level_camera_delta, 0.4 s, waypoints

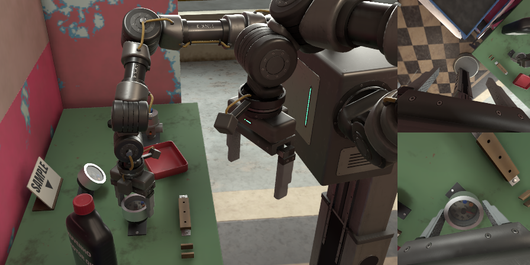R -182 802 878, 0 100 0, 88 0 -47, 84. L 91 444 571, 0 100 0, -56 0 83, 110. Base. Camera 862, -1 54 84, 100 1 0

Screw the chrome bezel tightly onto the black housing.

R499501500500400500500 L500500500 B500500500
